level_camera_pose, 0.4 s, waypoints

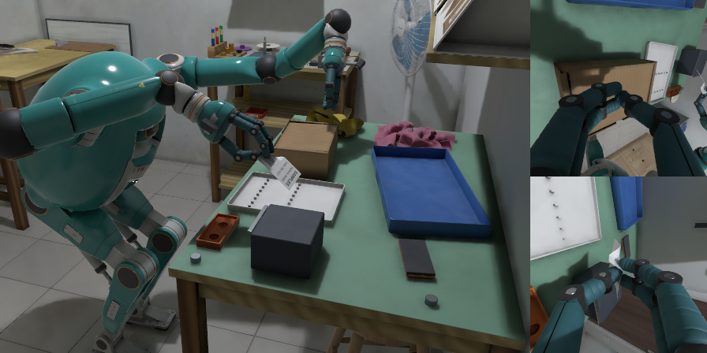R 0 394 934, 83 50 -26, 47 -87 -15, 0, tips 0 -5 145, 12 8 147, -12 6 147. L 174 402 1289, -11 81 -57, -21 -58 -78, 0, tips 0 4 145, 12 -4 146, -12 -4 146. Base. Camera 548, 0 43 90, 100 -1 0
R500599483583550474547413485000t500500500i500500500m500500500 L544600572489581443479442422000t500500500i500500500m500500500 B500500500

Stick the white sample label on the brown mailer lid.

R506599508583549473547413485000t500505498i500495498m500495498 L543600572489581443478442422000t500499499m500502499
